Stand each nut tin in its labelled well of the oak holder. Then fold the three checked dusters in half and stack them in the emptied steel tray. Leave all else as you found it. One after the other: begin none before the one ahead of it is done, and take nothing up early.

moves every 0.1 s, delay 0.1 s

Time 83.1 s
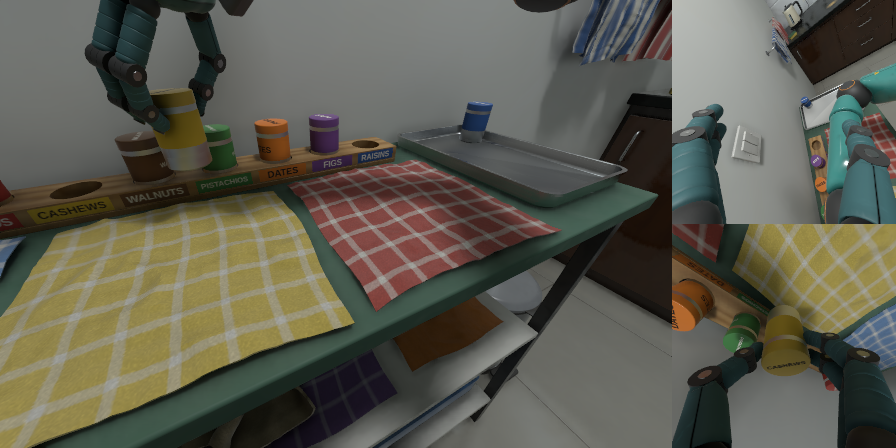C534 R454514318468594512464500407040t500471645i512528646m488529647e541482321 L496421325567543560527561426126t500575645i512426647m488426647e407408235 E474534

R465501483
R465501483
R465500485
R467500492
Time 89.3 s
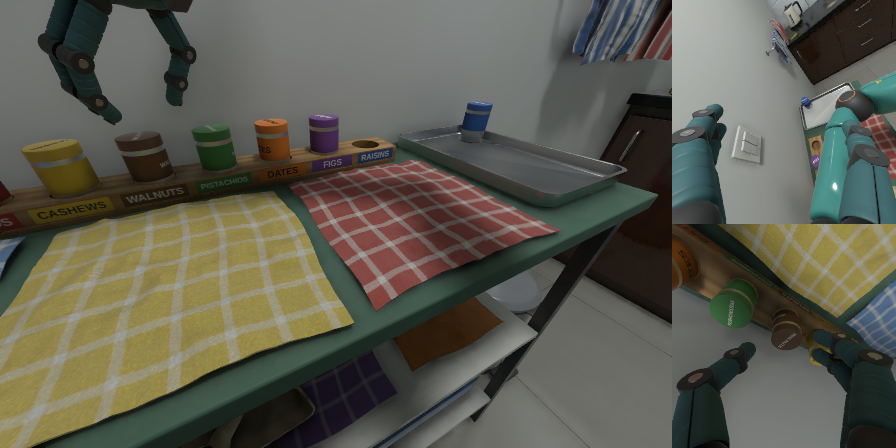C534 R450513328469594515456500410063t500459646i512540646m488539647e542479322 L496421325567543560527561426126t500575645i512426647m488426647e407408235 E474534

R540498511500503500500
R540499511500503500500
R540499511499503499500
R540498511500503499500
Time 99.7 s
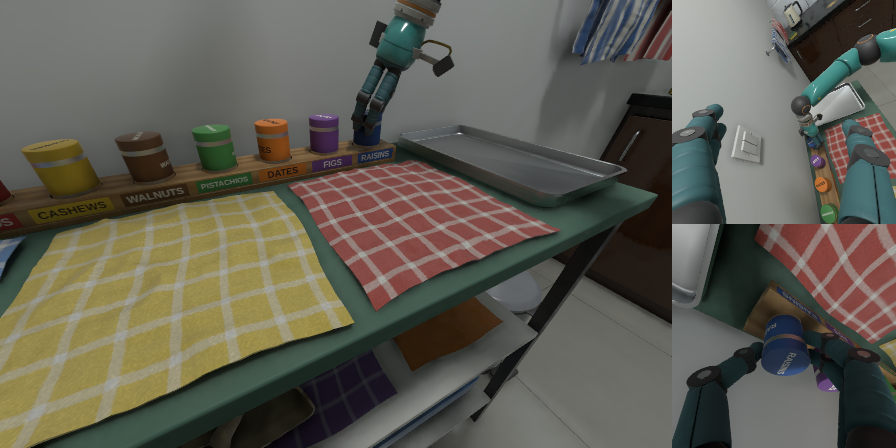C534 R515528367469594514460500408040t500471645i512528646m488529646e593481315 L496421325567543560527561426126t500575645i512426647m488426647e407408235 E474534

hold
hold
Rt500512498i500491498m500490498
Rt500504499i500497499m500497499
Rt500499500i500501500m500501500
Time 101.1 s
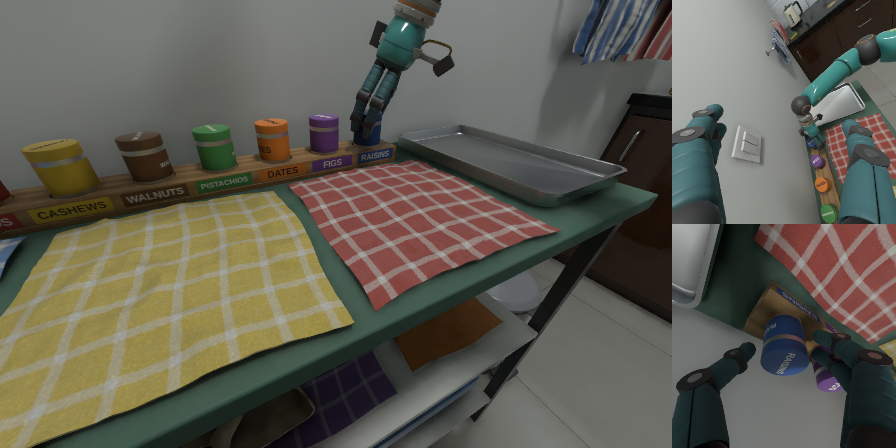C534 R515527367469594514460500408063t500459645i512540646m488539646e593481314 L496421325567543560527561426126t500575645i512426647m488426647e407408235 E474534

R500494500
R500487500
R500478499
R500473498
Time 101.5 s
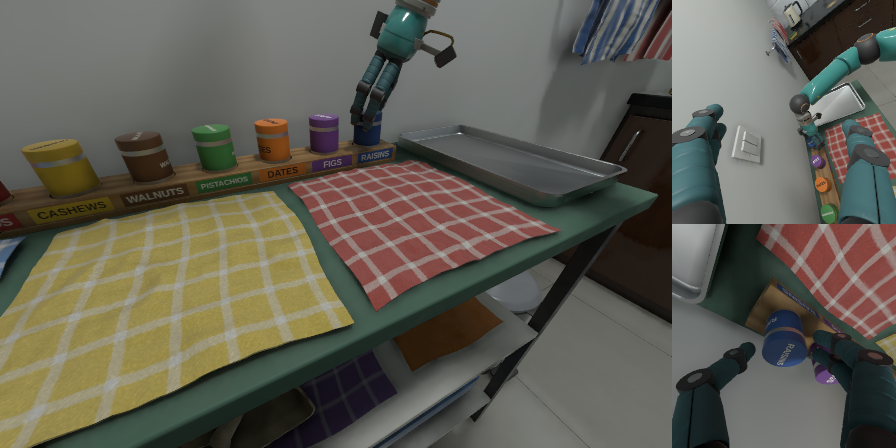C534 R515522367469594514460500408063t500459645i512540646m488540646e593479315 L496421325567543560527561426126t500575645i512426647m488426647e407408235 E474534

R500475497499502499500
R499482494498505498500
R499489490497508497500
R499496487496510496500
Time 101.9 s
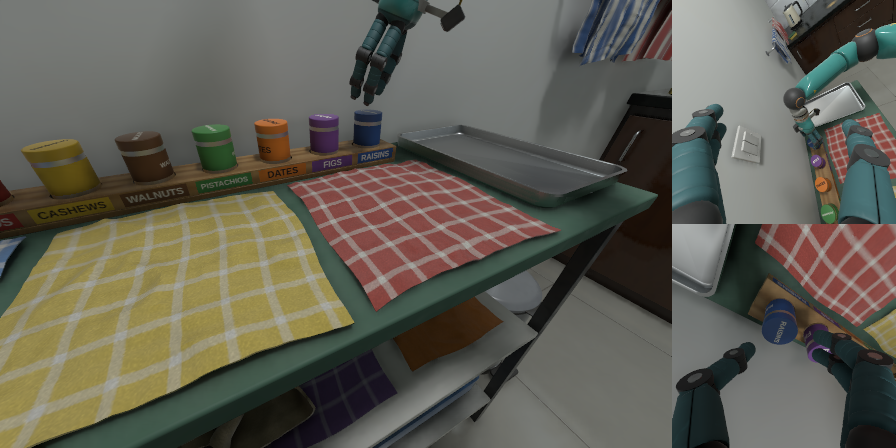C534 R515514364472595514454499411063t500459645i512540646m488540646e592475316 L496421325567543560527561426126t500575645i512426647m488426647e407408235 E474534

R499499486495511495500
R499500486495511495500
R499499486496511495500
R499500485496511495500
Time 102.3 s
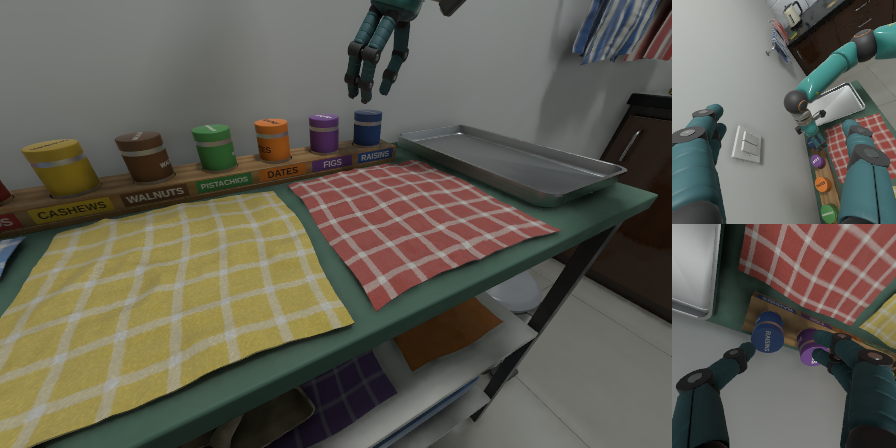C534 R515513358481598511440498420063t500459645i512540646m488540646e590474317 L496421325567543560527561426126t500575645i512426647m488426647e407408235 E474534

R500500486496511496500
R500500486496511496500
R499499486495511495500
R499500486495510495500
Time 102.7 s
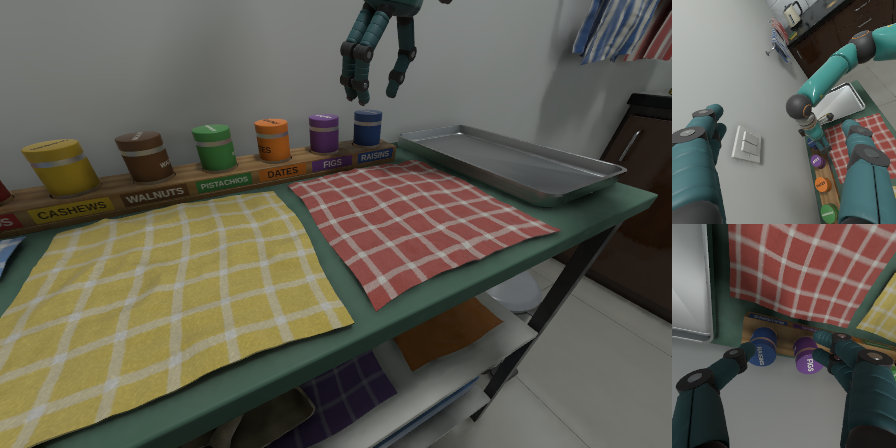C534 R515513352490599507427498432063t500459645i512540646m488540646e587474318 L496421325567543560527561426126t500575645i512426647m488426647e407408235 E474534

R499500486496510496500
R499500486496511496500e495494503
R499499487496510496500e496489503
R500499489496509496500e496492502
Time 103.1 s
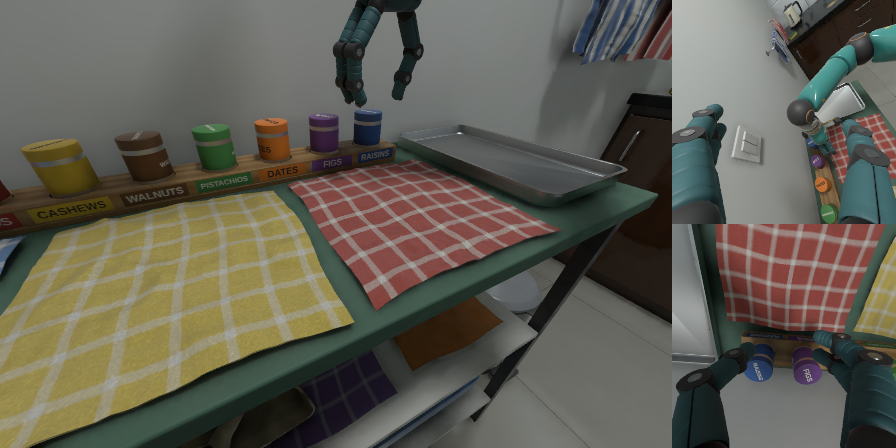C534 R515513346497600503417499444063t500459645i512540646m488540646e585471319 L496421325567543560527561426126t500575645i512426647m488426647e407408235 E474534

R500500492497506497500e497495501
R500501495498504498500e499495501
hold
hold
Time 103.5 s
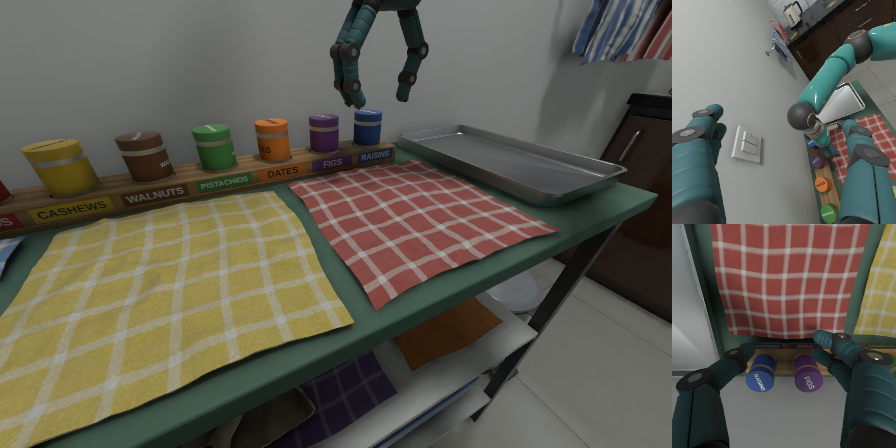C534 R515513343501600500413500450063t500459645i512540646m488540646e584469320 L496422325567543560527561426126t500575645i512426647m488426647e407408235 E474534

hold
hold
R499500500
hold
R499500499 B500499500
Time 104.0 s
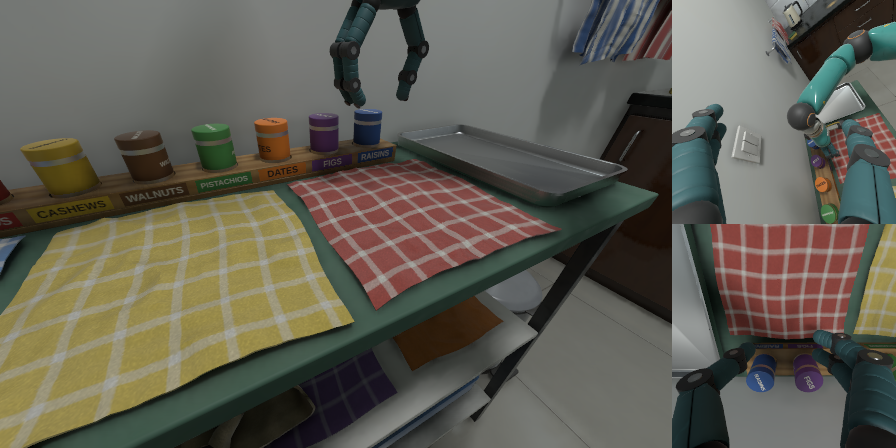C534 R510513347500600500413500450063t500459645i512540646m488540646e579469324 L491421329567543560527561426126t500575645i512426647m488426647e402408239 E474534

R499500499 B500498500
R498500499 B500497500
R498500499 B500497501
R497500498 B500496501
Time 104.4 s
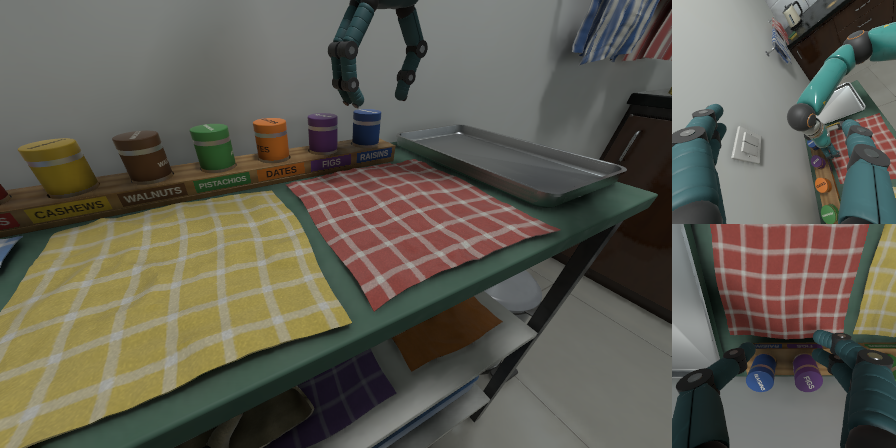C534 R510513347500600500413500450063t500459645i512540646m488540646e579469324 L491421329567543560527561426126t500575645i512426647m488426647e402408239 E474534

R496500498 B500496501
R496500498 B500495500
R496500498 B499494500
R495500498 B499493501
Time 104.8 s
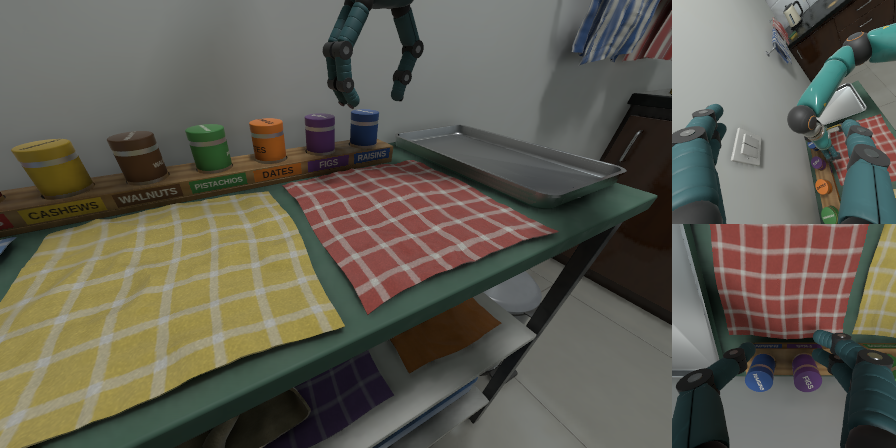C533 R511510345501600500413500451063t500459645i512540646m488540646e581467324 L494418328567543560527561426126t500575645i512426647m488426647e405405239 E474534

R495500497500501500500 B500493501
R494500497 B500493501
R493501497 B500492501
R492500496 B500491502
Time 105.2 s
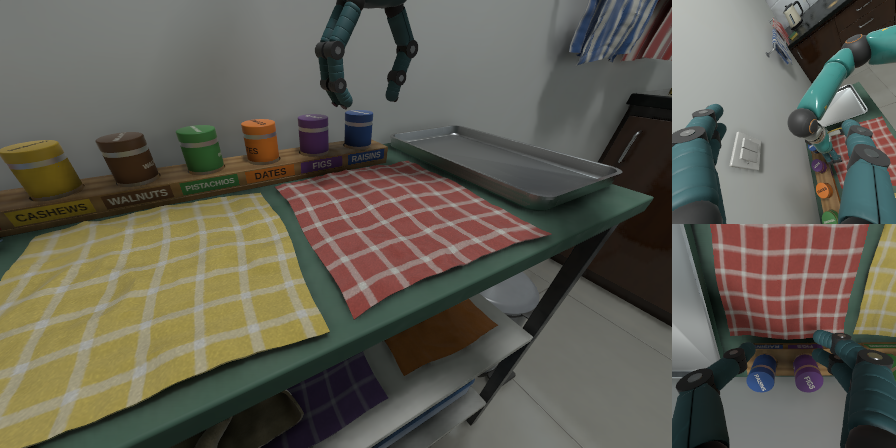C534 R508512344501600500413500450063t500459645i512540646m488540646e578469325 L493420328567543561528561426126t500575645i512426647m488426647e405407237 E474534

R493500496 B500490502
R492500496 B499489501
R492500496 B499489501
R492500495 B500489502
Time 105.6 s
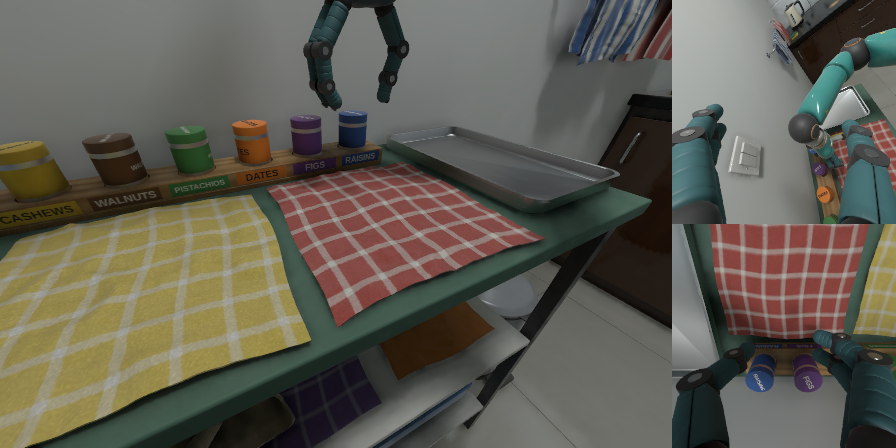C534 R507513342501600500413500451063t500459645i512540646m488540646e578470325 L496421328567543561528561426126t500575645i512426647m488426647e408408238 E474534

R491500495500501500500 B500489502
R489500495 B499488501
R489500495 B499487501
R490500495 B500486502
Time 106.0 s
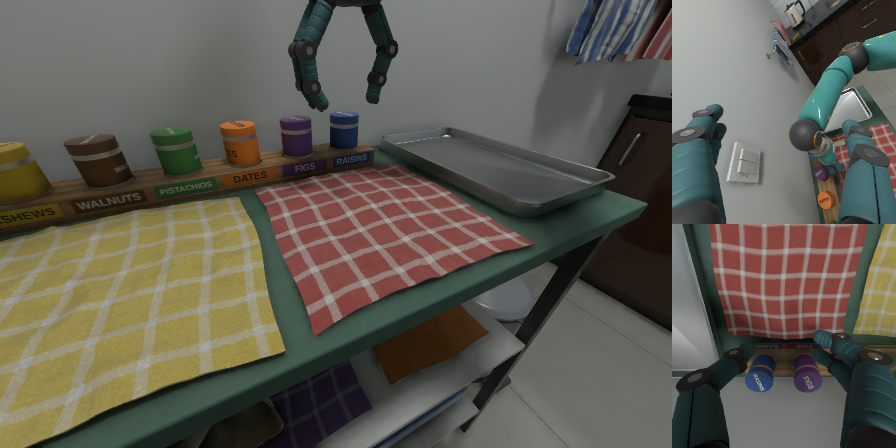C533 R507510336501600500413500451063t500459645i512540646m488540646e578468323 L500418324567543561528561426126t500575645i512426647m488426647e412405234 E474534

R490500495 B500486502
R489500495500501500500 B499486502
R488500494 B499486502
R488500493 B500485502
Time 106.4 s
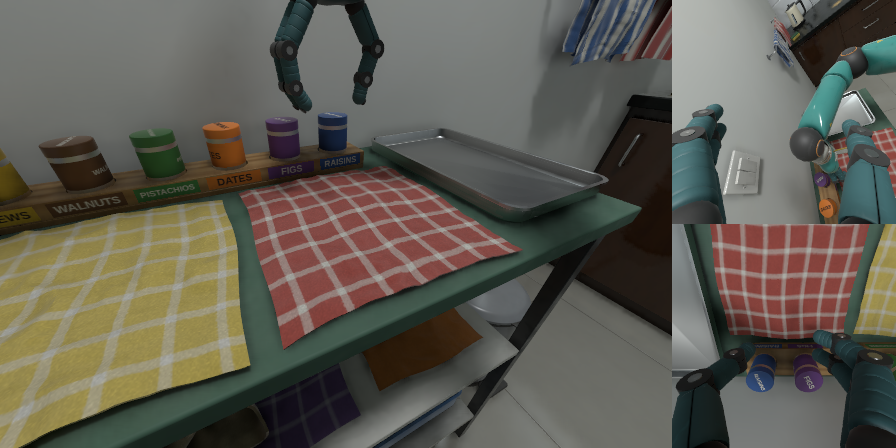C534 R497511337501600500412500452063t500459645i512540646m488540646e569470327 L495419328567543561528561426126t500575645i512426647m488426647e407406237 E474534

R489500494 B500485502
R488501495 B499484502
R487500494 B499484502
R487499493500501501500 B499484502
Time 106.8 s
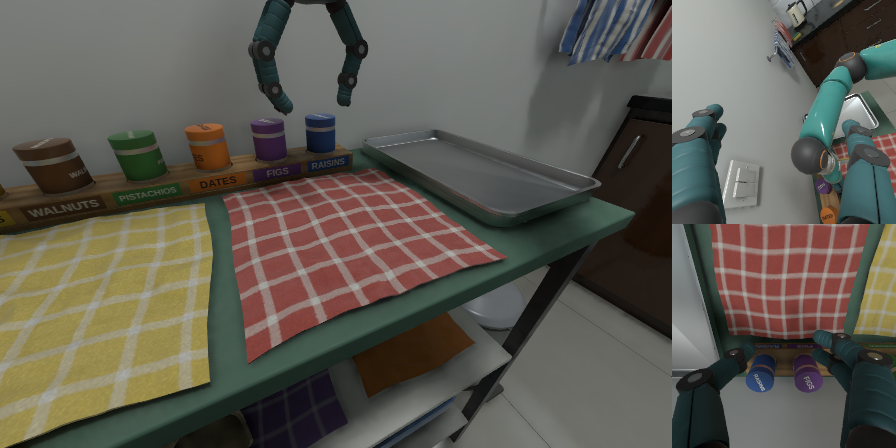C534 R493512336501600500412501452063t500459645i512540646m488540646e565471329 L496420329567543561527561426126t500575645i512426647m488426647e408407239 E474534

R487500494 B500484503
R487501494 B500483503
R487500494 B499483502
R487500493500501500500 B499483502
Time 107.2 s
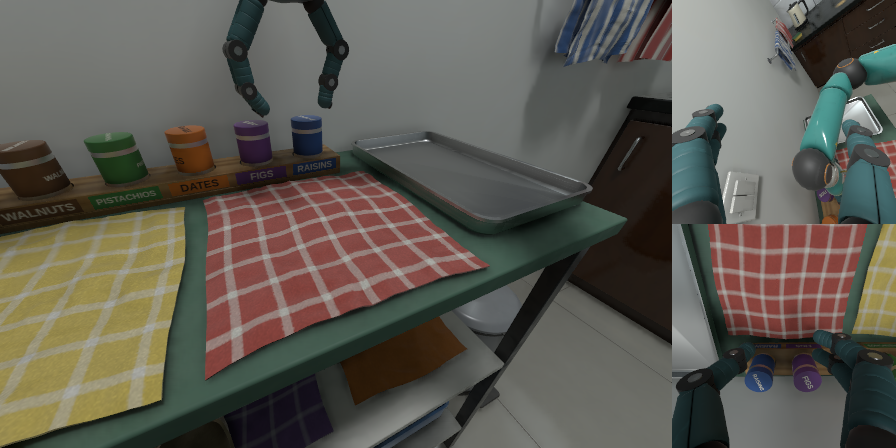C534 R488513332500600500412500453063t500459645i512540646m488540646e560472328 L497421328567543561528561426126t500575645i512426647m488426647e409408238 E474534

R486499492 B499483502
R486500493 B500483502
R486501494 B500483502
R486500494 B499482503
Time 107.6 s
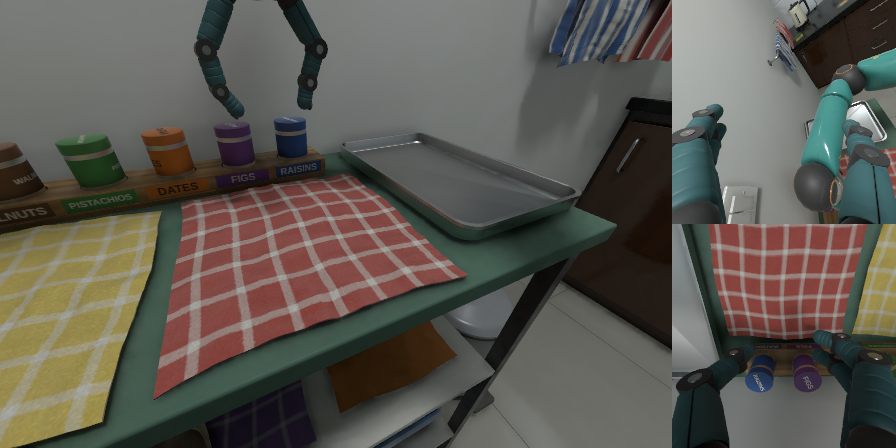C534 R484511333500600500411500454063t500459645i512540646m488540646e556471332 L498419332567543561528561426126t500575645i512426647m488426647e411406242 E474534

R486499494500501500500 B499482503
R487499493 B499482503
R486501493 B499483502
R486501494 B500483502
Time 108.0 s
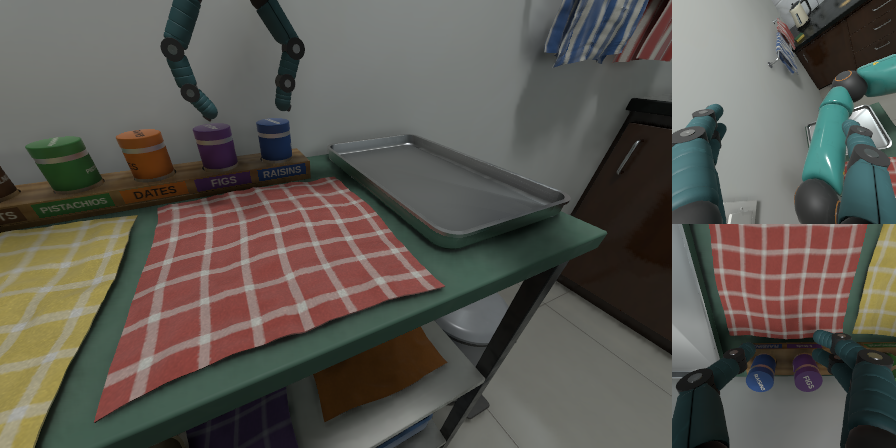C534 R472512327500600500411500454063t500459645i512540646m488540646e544472329 L493420329567543561528561426126t500575645i512426647m488426647e405407239 E474534

R486500494 B500483502
R486500494500501500500 B499483502
R487500493 B499483502
R487499493 B499483503
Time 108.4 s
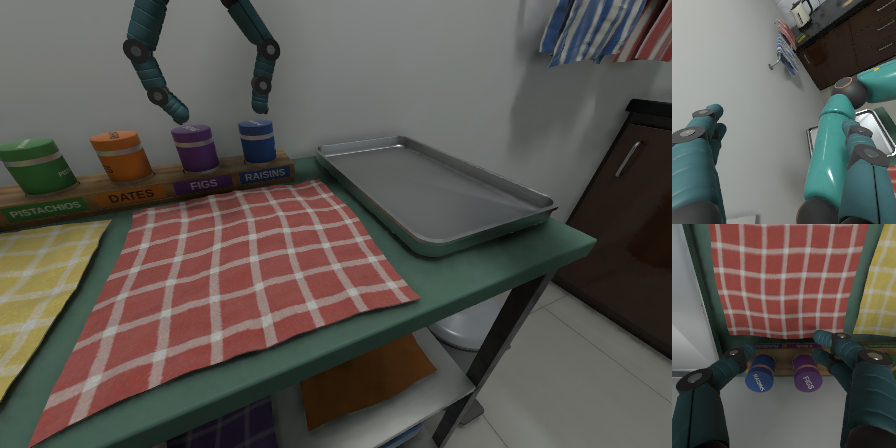C534 R467514327500600500410500456063t500459645i512540646m488540646e539474329 L494422331567543560527561426126t500575645i512426647m488426647e406409242 E474534

R486500494 B500483503
R486500495 B500484502
R487500494500501500500 B499484502
R488500494 B499484502
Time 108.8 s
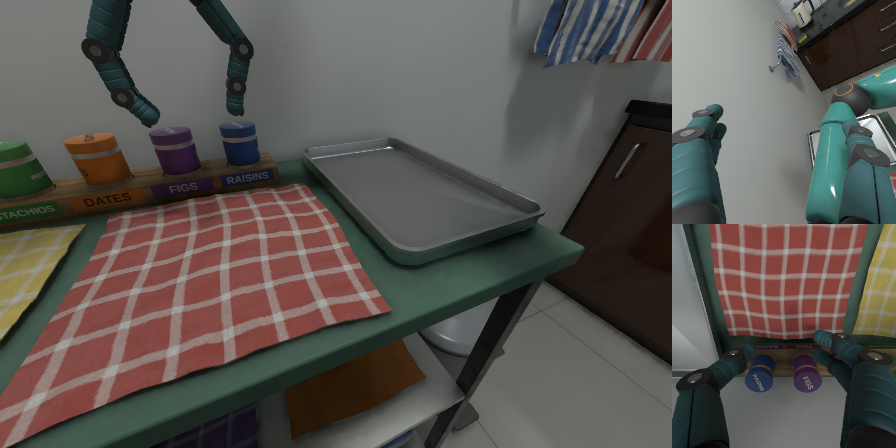C534 R460509325501600500410500456063t500459645i512540646m488540646e532468328 L493417332567543560527561426126t500575645i512426647m488426647e404404243 E474534

R488500494 B499484502
R488500495 B500485502
R488500495 B500485502
R488500495500501500500 B500485502
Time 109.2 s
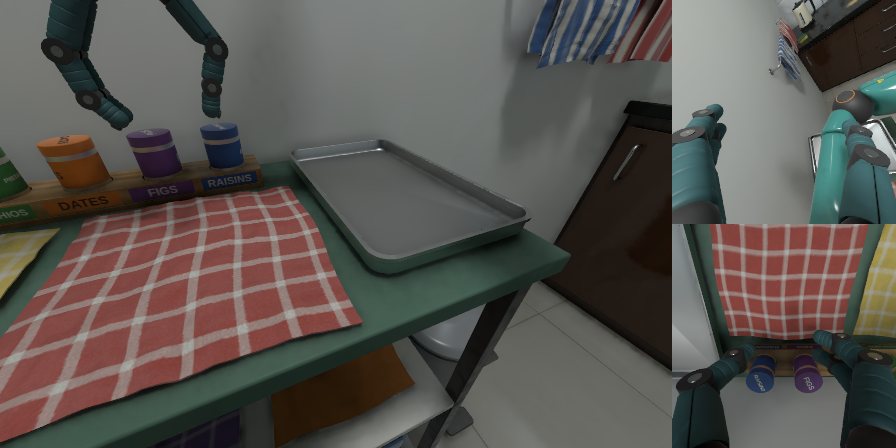C534 R457517319500600500410500457063t500459645i512540646m488540646e529476323 L496426328567543560527561426126t500575645i512426647m488426647e407413239 E474534

R489500495 B499486502
R489500495 B499486502
R489500495 B499487502
R490500495 B500487502
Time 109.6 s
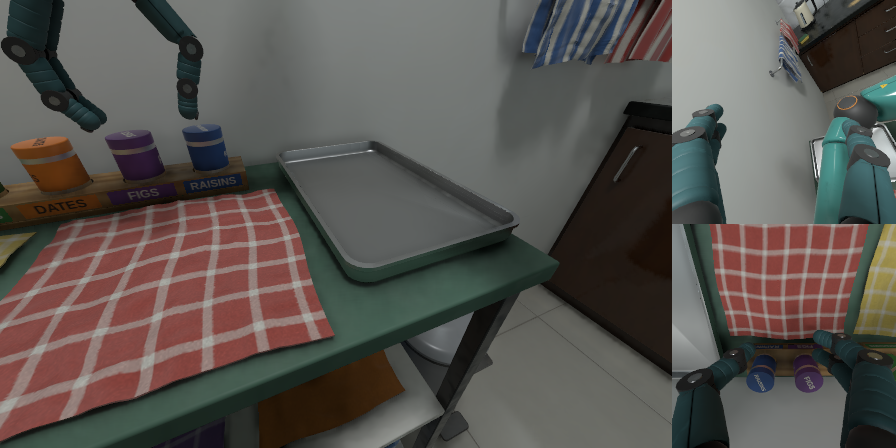C533 R453512312501600500409500458063t500459645i512540646m488540646e525470317 L496420324567543560527561426126t500575645i512426647m488426647e408407234 E474534

R490500496 B500488502
R490500496 B500488501
R491500496500501500500 B499489501
R492500496 B499489502
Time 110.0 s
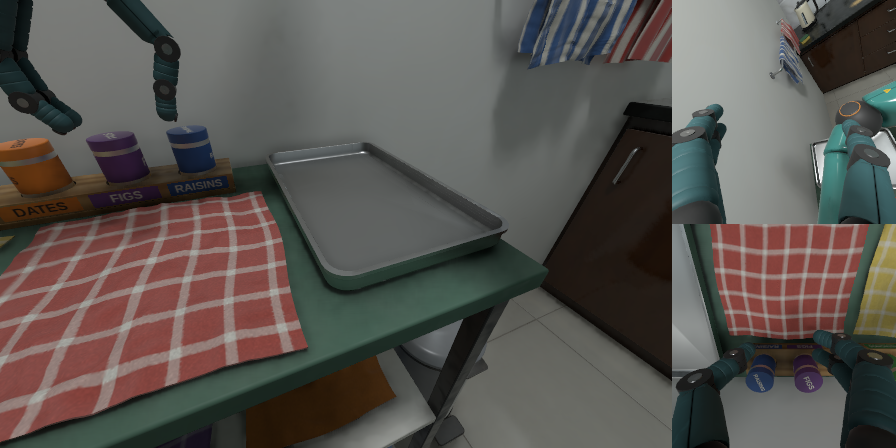C534 R449514315501600500409500458063t500459645i512540646m488540646e521471319 L496422328567543560527561426126t500575645i512426647m488426647e407409239 E474534

R492500496 B500490502
R492500497 B500490501
R492500498 B500491501
R493500497 B500492501
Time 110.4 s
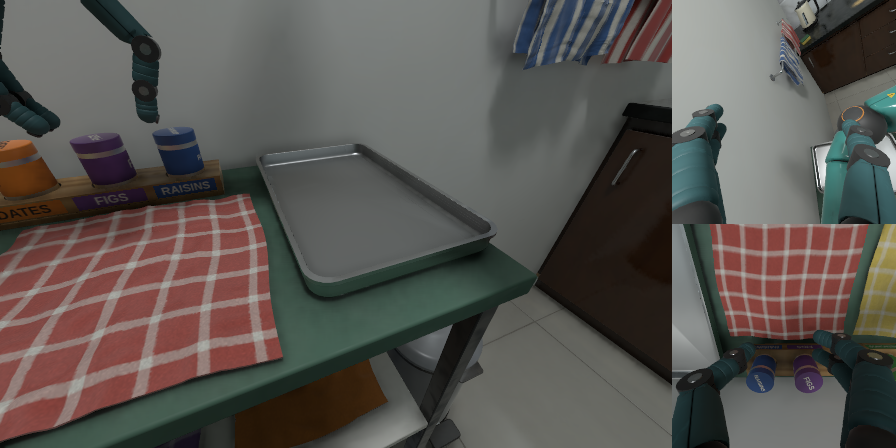C533 R446509314501600499409500458063t500459645i512540646m488540646e518466318 L497417329567543560527561426126t500575645i512426647m488426647e408405239 E474534

R494500497 B499493501
R494500498 B499493501
R495500498 B500493501
R495500498 B500494501
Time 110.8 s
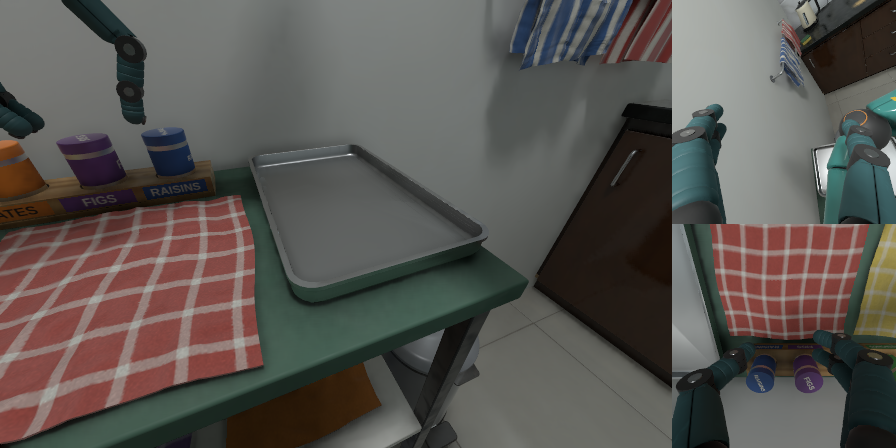C534 R445508316501600500409500458063t500459645i512540646m488540646e518464321 L499416332567543560527561426126t500575645i512426647m488426647e410403243 E474534

R496501498 B500495501
R496500498500501500500 B500496500
R497500499 B500496500
R498500499 B500497500
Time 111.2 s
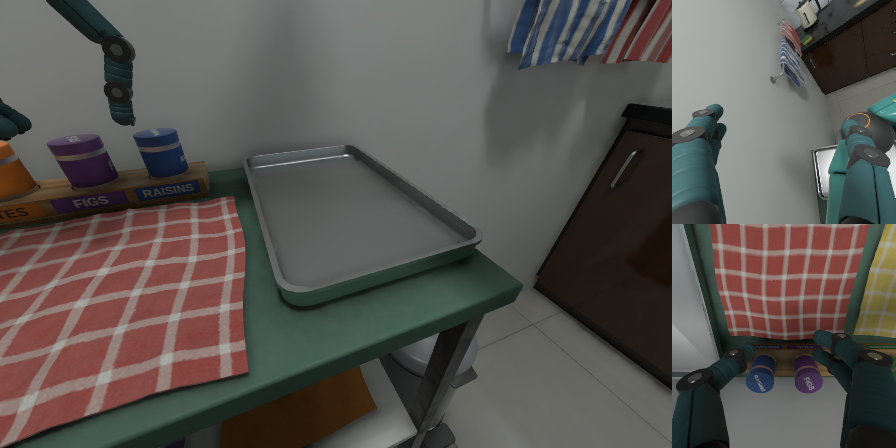C534 R435513310501600500409500459063t500459645i512540646m488540646e508469314 L491421327567543561527561426126t500575645i512426647m488426647e402408237 E474534

R498500499 B500497501
hold
R499500499
hold
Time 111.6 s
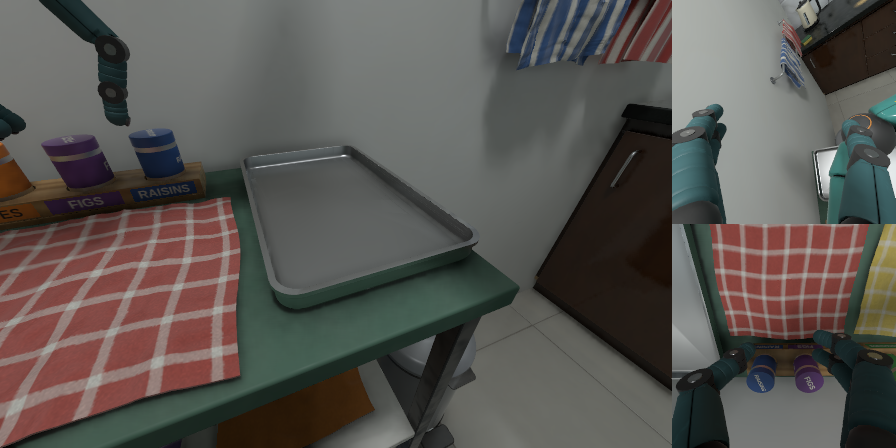C534 R440515307501600500409500458063t500459645i512540646m488540646e512471311 L496423324566543561528561426126t500575645i512426647m488426647e407410233 E474534

hold
hold
hold
E512496
E538489
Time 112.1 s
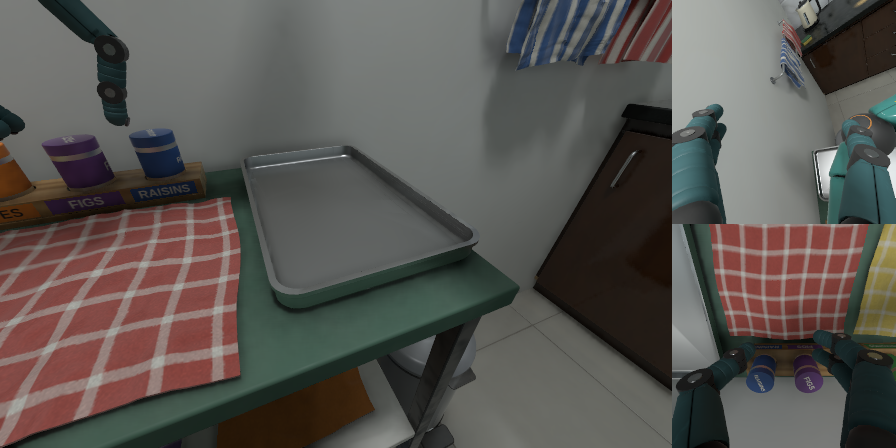C534 R440515306501600500409500458063t500459645i512540646m488540646e512471311 L496423324566543561528561426126t500575645i512426647m488426647e407410233 E474534

E566481
E583476
E577478
E552485
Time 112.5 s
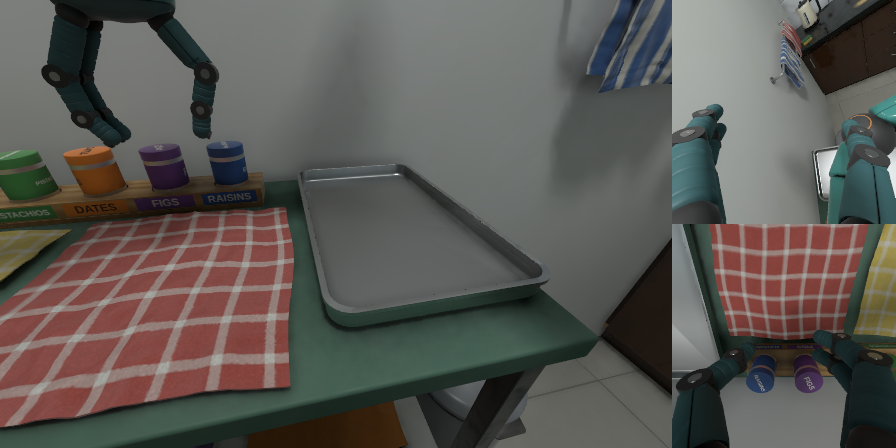C530 R455514319500600500403500474063t500459645i512540646m488540646e528470311 L514422327576543549515561423126t500575645i512426647m488426647e411409252 E489529

hold
hold
hold
hold
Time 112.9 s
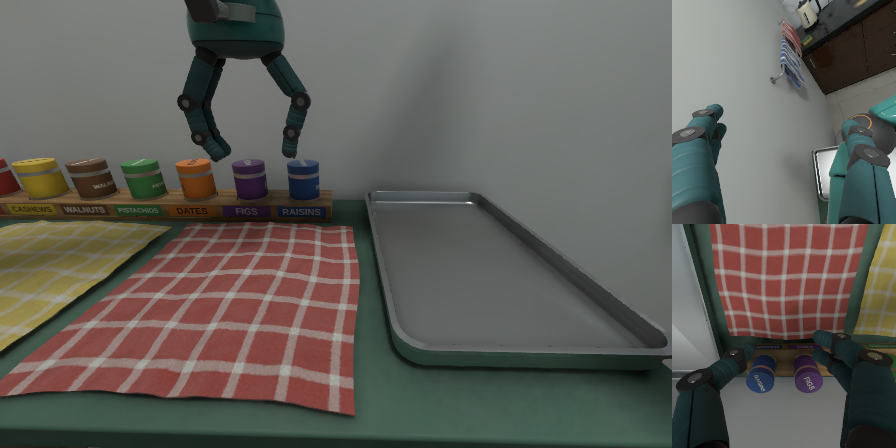C527 R477514328500600499400500497063t500459645i512540646m488540646e546470304 L535422323585543530497561421126t500575645i512426647m488426647e419409274 E497527

hold
hold
L495504496500502502500t500496500i500504500m500504500
R500501500 L489508492501504505500t500488500i500512500m500512500
R500502500 L482512487501506508500t500488500i500512500m500512500
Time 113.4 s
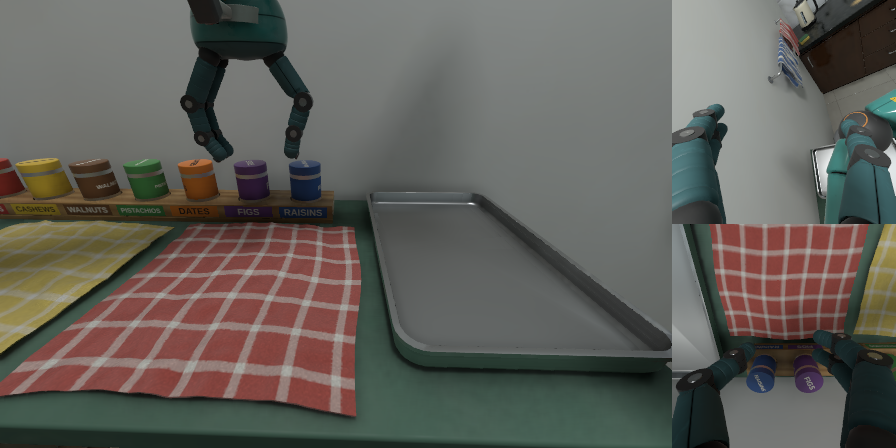C527 R477514328500600499400500498063t500459645i512540646m488540646e546470304 L534424321585546527492562422122t500570646i512431647m488431647e417410274 E497527

R500503500 L477517483502508510500t500490500i500511500m500511500
R500503500 L473520480502509511500t500493500i500511500m500511500
R500503500 L472521479502509513500t500494500i500511500m500511500e482504493
R500503501 L472521478502510513500t500495500i500511500m500511500e484502492
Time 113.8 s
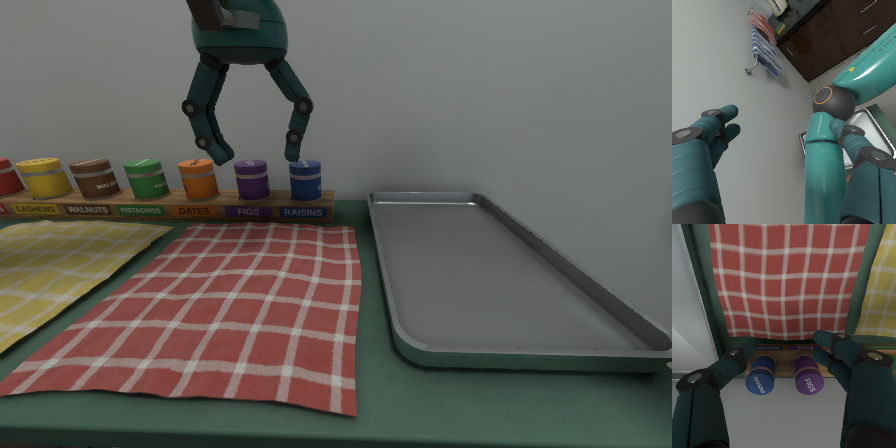C527 R477516329500600499400500498063t500459645i512540646m488540646e546471304 L522432312579559519472561426096t500558646i512446647m488446647e409413272 E497527

R500503500 L472521478501510513500t500494500i500511500m500511500
R499503500 L472522479501510513500t500493500i500511500m500511500
R499503500 L472522479502510513500t500492500i500504500m500504500
R500503501 L472521478502510513500t500491500i500504500m500504500
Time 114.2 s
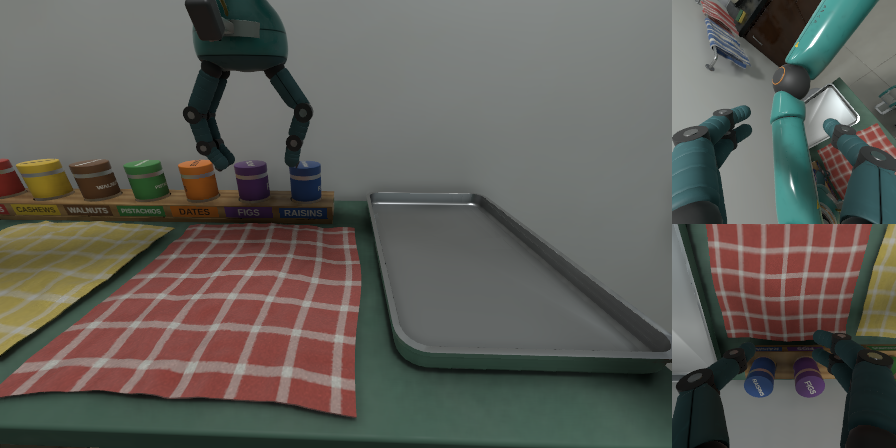C527 R477517329500600499400500498063t500459645i512540646m488540646e546472303 L510442302568572509450556433076t500551646i512458647m488458647e402416269 E497527

R500503501 L472521478501510513500t500491500
R500503500 L473521479501510513500t500501500e490499490
R500503500 L473522479502510513500t500496499i500508499m500508499e490499490
R501503500 L474523480502509513500i500501500m500501500
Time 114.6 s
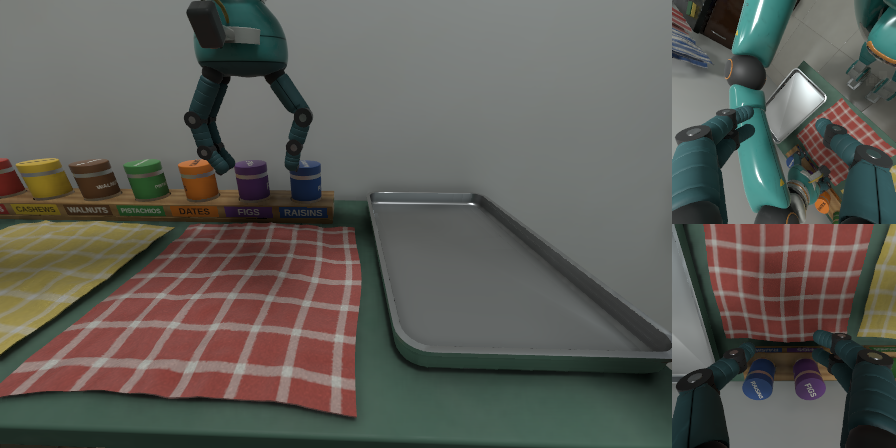C527 R477518329500600499400500498063t500459645i512540646m488540646e546472303 L497452292554584502431546444068t500545646i512461647m488461647e397416265 E497527

R500503501 L476524483502509513500t500494499i500503499m500503499
R500503501 L479527487502511513500t500498500i500497500m500497500
R500503501 L482529490502512512500
R500503500 L485530493503511511500
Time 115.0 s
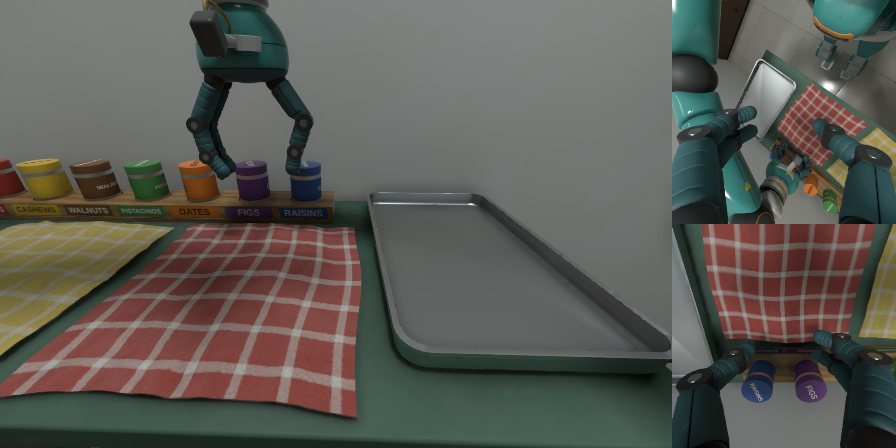C527 R477520329500600499400500498063t500459645i512540646m488540646e546473303 L486466285536593498414532460064t500541645i512461646m488461646e394418265 E497527

R500503500 L487532495503511511500e503503505
R500503500 L488533497503512511500e504502506
R500503501 L489533498503512511500e505504509
R500502501 L489533498503512510500e507505510
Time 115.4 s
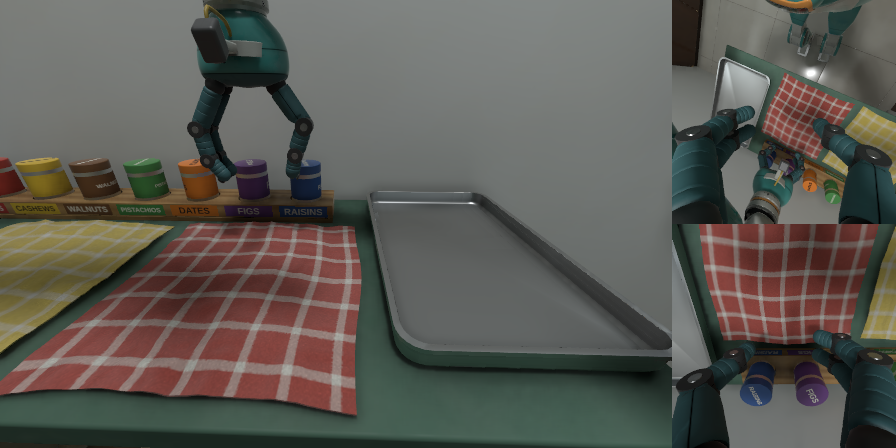C527 R477519328500600499400500497063t500459645i512540646m488540646e546471303 L481478283520598497405519476064t500541645i512460646m488460646e396417266 E497527

R500504500 L489534497503511510500e508506511
R500503500 L489535497503511511500e509505512
R500503500 L490535498503511511500e511506514
R500503500 L492538498502510509500e510509515
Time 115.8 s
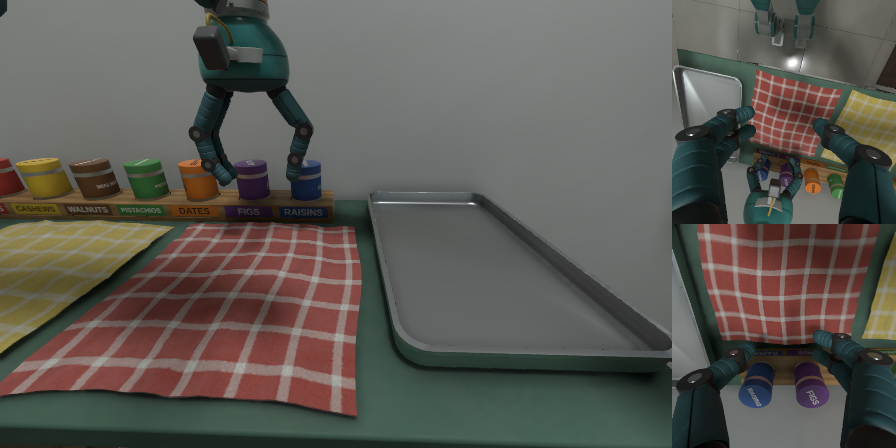C527 R477520328500600499400500497063t500459645i512540646m488540646e546472302 L476493281504600499400504493064t500541645i512460646m488460646e400420271 E497527

R500503500 L494539499502507506500e508511514
R500503500 L496542499501504503500
R500503500501499500500 L498543500500502501500
R500502501 L500540500500502500500
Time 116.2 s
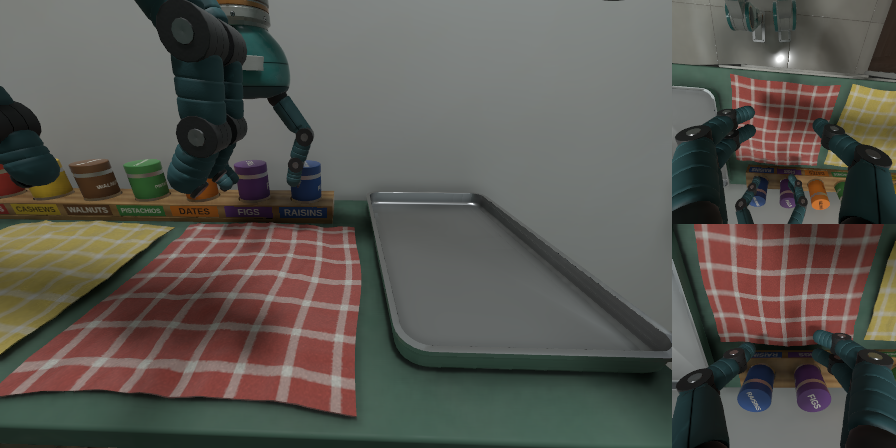C527 R477524329500600500400500497063t500459645i512540646m488540646e546475303 L474512283500600500400500500064t500541645i512460646m488460646e403430280 E497527

R500502501 L500536500
L500526500e504513508
R499501500 L500517500e504508505
L500508500e502502502
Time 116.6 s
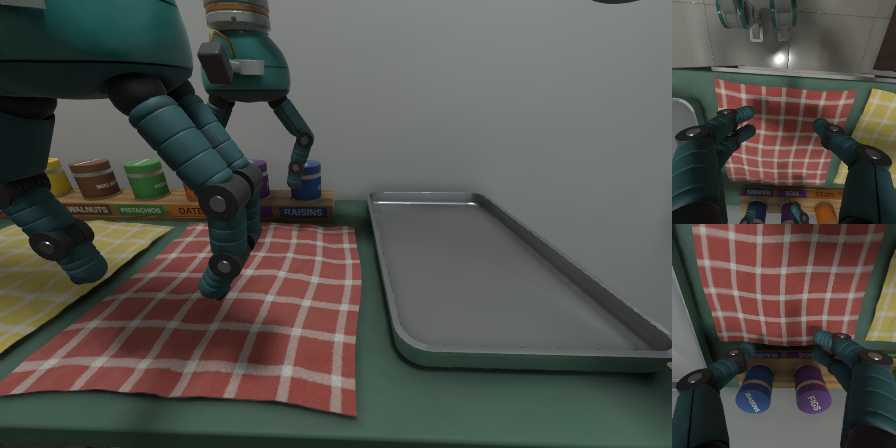C527 R477522328500600500400500496063t500459645i512540646m488540646e546473302 L474522281500600500400500501064t500541645i512460646m488460646e405434282 E497527

R500500500 Le500500501
hold
hold
hold
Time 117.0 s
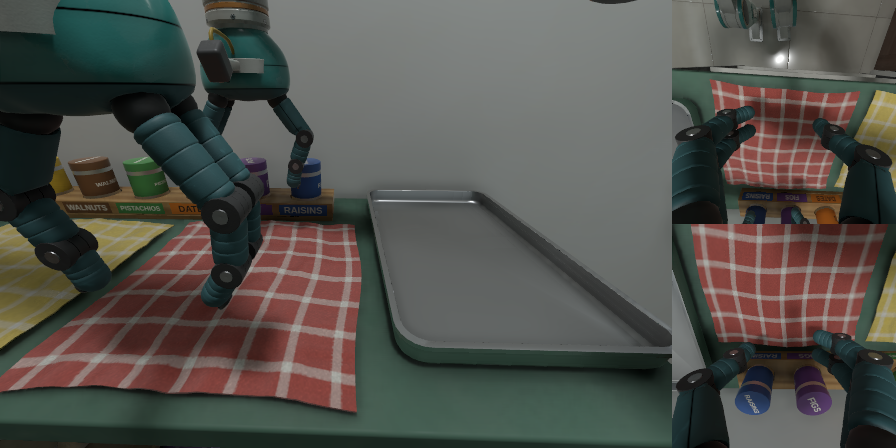C527 R477521328500600500400500496063t500459645i512540646m488540646e546473303 L474521281500600500400500500064t500541645i512460646m488460646e405433282 E497527

hold
R500505500 L500504500
R500509500500501500500 L500508501500501500500
R500513501 L500513502
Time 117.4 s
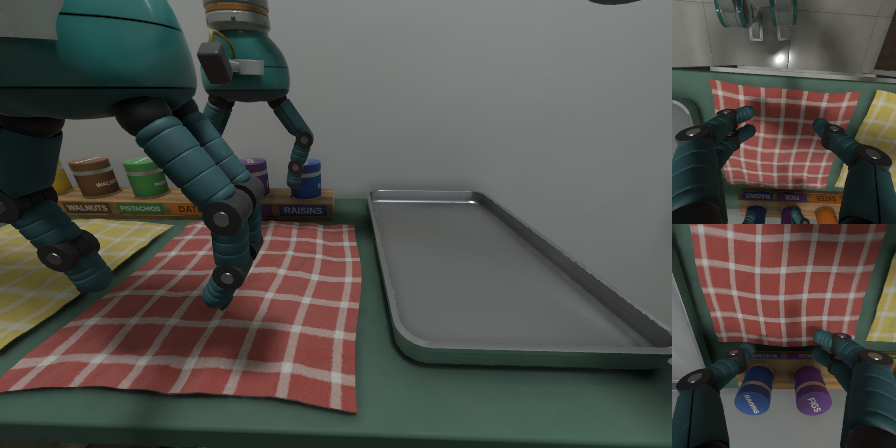C527 R477523328500600500400500497063t500459645i512540646m488540646e546474303 L474523281500600500400500501064t500541645i512460646m488460646e406435283 E497527

R500516501 L500516501500501500500
R500520501 L500519501500502500500
R500521501499501501500 L500520502
R500519502 L500519501500501499500
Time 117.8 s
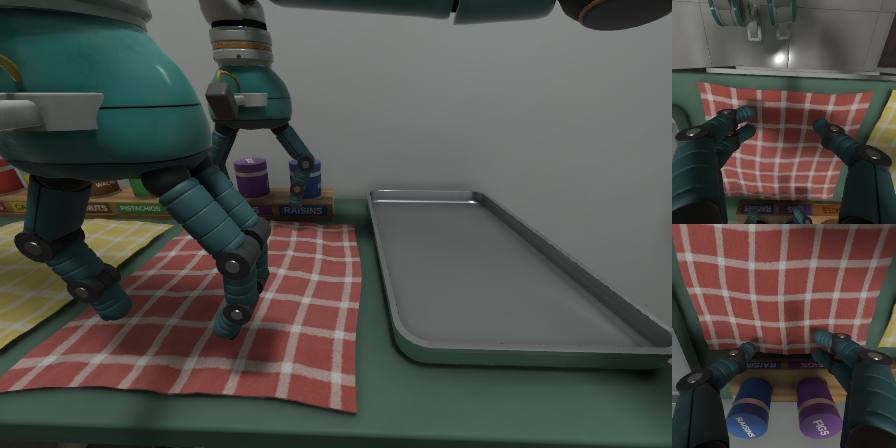C527 R477531329500600500400500498063t500459645i512540646m488540646e546478302 L474531282500600500400500503064t500541645i512460646m488460646e407440285 E497527

R500517502 L500516501500501499500
R500512500 L500512501500501500500
R500508500 L500508501
hold
